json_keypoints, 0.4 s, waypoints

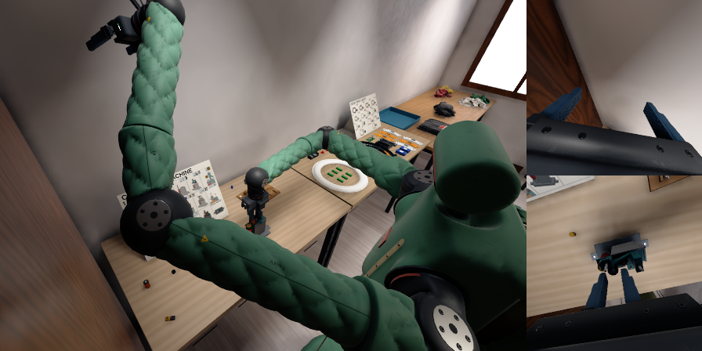R 634 -110 154, 0 0 -100, -37 -93 0, 25. L 1008 76 788, 87 18 -47, 7 -97 -24, 110. Base. Camera 297 570 950, 33 -73 -60, -89 -46 6
{"right": {"points": [633.4, -109.9, 274.1, 641.9, -89.3, 154.1, 625.3, -130.9, 154.2]}, "left": {"points": [903.5, 54.5, 844.3, 1012.1, 12.7, 773.1, 1003.0, 138.7, 803.9]}, "base": [0.0, 0.0, 0.000]}

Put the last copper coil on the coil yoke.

{"right": {"points": [642.9, -82.2, 294.3, 651.3, -61.7, 174.2, 634.7, -103.3, 174.3]}, "left": {"points": [903.5, 53.7, 844.5, 1012.1, 11.8, 773.3, 1003.0, 137.8, 804.0]}, "base": [0.0, 0.1, 0.001]}
